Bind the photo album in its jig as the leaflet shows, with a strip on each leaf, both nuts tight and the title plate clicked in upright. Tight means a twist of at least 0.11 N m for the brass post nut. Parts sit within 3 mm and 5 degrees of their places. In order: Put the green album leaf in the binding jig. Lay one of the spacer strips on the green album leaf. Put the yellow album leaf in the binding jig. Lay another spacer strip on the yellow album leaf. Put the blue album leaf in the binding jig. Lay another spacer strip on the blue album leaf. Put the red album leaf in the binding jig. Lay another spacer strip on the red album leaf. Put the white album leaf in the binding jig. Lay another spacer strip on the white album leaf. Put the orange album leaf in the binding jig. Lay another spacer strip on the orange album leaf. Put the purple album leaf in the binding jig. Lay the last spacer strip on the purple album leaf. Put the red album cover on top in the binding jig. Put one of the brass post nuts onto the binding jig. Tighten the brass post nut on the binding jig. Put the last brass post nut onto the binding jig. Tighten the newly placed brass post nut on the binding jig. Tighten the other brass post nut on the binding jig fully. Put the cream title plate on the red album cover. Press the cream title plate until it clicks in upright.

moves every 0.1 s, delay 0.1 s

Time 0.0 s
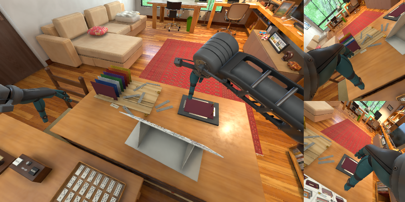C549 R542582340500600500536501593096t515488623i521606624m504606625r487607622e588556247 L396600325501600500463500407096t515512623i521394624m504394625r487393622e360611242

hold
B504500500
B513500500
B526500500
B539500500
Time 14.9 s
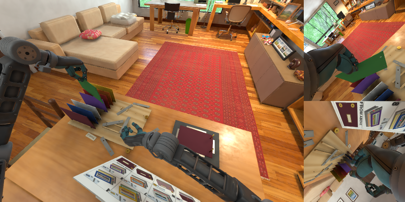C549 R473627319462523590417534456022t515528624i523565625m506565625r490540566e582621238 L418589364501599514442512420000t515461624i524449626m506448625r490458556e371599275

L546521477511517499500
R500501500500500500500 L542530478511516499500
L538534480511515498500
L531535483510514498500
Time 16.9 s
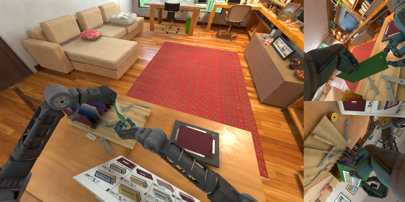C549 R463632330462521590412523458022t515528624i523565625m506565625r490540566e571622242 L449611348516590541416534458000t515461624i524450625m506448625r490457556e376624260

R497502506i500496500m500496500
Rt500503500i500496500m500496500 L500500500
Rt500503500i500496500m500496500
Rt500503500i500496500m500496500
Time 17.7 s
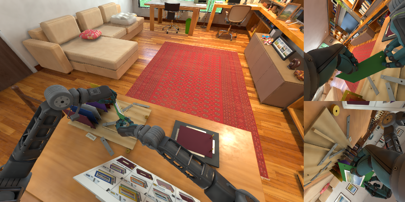C549 R462633334462521590412523458004t515536624i524555625m506555625r490540566e569621244 L449611349516590541416534458000t515461624i524449625m506448625r490457556e376624260

hold
Rt499500500i500499500m500499500 Lt502487495i497507497m500505497
Rt500507498i499497499m500497498r500500499 Lt501496499i499502499m500502499
Rt501513495i498494497m500494496r500500497 Lt500501500i500499500m500499500
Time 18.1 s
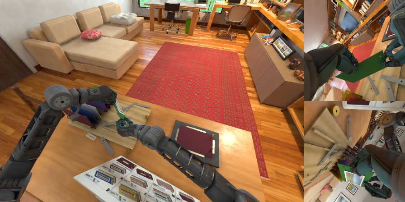C549 R462633334462521590412523458000t515537625i524552626m506552626r490540566e569621244 L449611349516590541416534458000t515461624i524449625m506448625r490457556e376624260

Rt502517493i498492496m499493495 Lt500503500i501497500m500497500
Rm499493496r500500497 Lt500505500i501494500m500495500
Rt502516494i498492497m499492496r500500497 Lt500511500i500485501m500488500r500502504
Lt500508500i500489500m500490500r500501505
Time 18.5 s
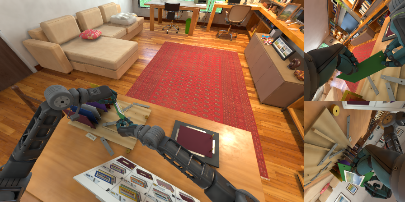C549 R462633334462521590412523458000t515539623i524551625m506552625r490540563e569621244 L449611349516590541416534458003t515464624i524446625m506445625r490457556e376624260

Rr500500497 Lt500504500i499494500m500494500r500501505
Rr500501497 Lr500501505
Lr500501505
Rr500501498 Lr500501504
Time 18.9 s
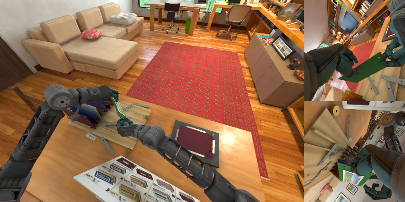C549 R462633334462521590412523458000t515539624i523551625m506552625r490541559e569621244 L449611349516590541416534458021t515471624i524435626m506436625r490459562e376624260

L499498499
Rr500501498 L499494497
L497487496
R501500500 L495481496499499500500
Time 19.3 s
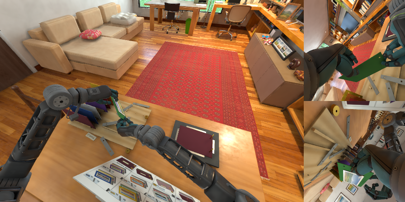C549 R462633334462521590412523458000t515539624i523551625m506552625r490542557e569621244 L449610348516590541416534458020t515471624i524436626m506436625r490459566e376624260

R505500499501499499500 L491475502497497501500
R511500498502498497500 L487473510496494501500
R523500497504497494500 L481474523494491500500e498477523
R534501495506497491500 L477478533492489500500
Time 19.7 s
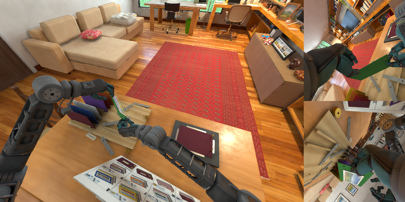C549 R464633333462520590413525457000t515539624i523551625m506552625r490542556e571621244 L445601349514591539418532453020t515471624i524436626m506436625r490460566e374618265

R545502493508496488500 L474484540491488500500
R551501492510494486500 L471490543492487501500
R554501491510493485500 L470498544492487501500
R554502491509494485500e540481482 L471505544491487501500
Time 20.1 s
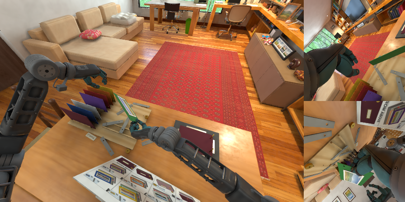C549 R481633330459517590422544456000t515539624i523551625m506552625r490542556e585616240 L434594364508596528427525437020t515471624i524436626m506436625r490460566e375606275

R554501491509494485500 L472513543491487500500
R554501491510494485500 L472518542492487501500
R554501491510494485500 L473524540492487501500
R553501491510494485500 L474528538491487501500
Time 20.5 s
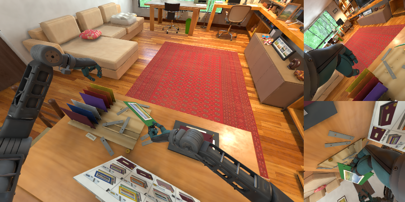C549 R504634326454514588438566458000t515539624i523551625m506552625r490542556e601609231 L423598381503599516439515422020t515471624i524436626m506436625r490460566e380601284

R554501491510493485500 L476533537491487501500
R554501491509493485500 L478535534492487501500
R554501491509494485500 L482534528493489501500
R553501491510494485500 L485530523494491501500
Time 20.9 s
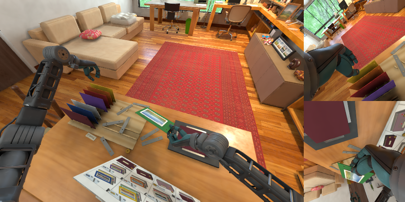C549 R526634322449512585458583463000t515539624i523550625m506552625r490542556e613604219 L413611396501600503455503411020t515471624i524436626m506436625r490459566e390598292

R553502491510494485500 L490522516496493501500
R554501491510494485500 L495514510498496501500
R554501490509494485500 L498507505
R554501490509494486500e513486470
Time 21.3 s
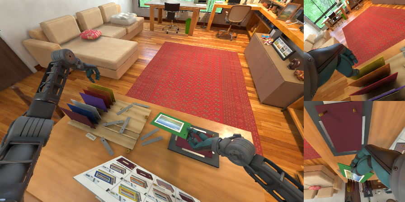C549 R548635318444511582480594474000t515539624i523550625m506552625r490542556e620599207 L408620403501600495464496407020t515471624i524436626m506436625r490459566e397594297

R553501491510494486500e511486472
R552502492510494486500
R546504492508495487500
R538508493507496489500
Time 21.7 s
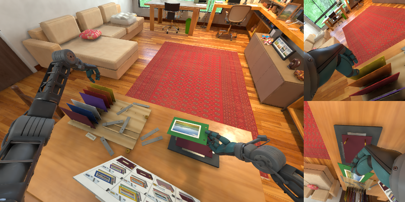C549 R570635314439512578502599486000t515539624i523550625m506552625r490542556e625593195 L408621404500600496464496407020t515471624i524436626m506436625r490459566e397594297

R525512496505497493500
R514513498503498496500
R506511499
R502508499
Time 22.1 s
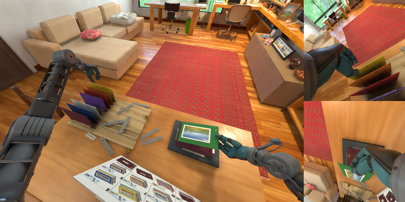C549 R582639312437513576514599495000t515539624i523550625m506552625r490542556e626593190 L408621404500600496464496407020t515471624i524436626m506436625r490459566e397594297

R500504500
hold
hold
hold
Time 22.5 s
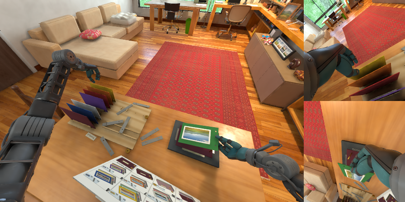C549 R582642312437513576515599495000t515539624i523550625m506552625r490542556e626594190 L408621404500600496464496407020t515471624i524436626m506436625r490459566e397594297

R501502500
R501504500
R502507499500499500500
R502510499499498500500
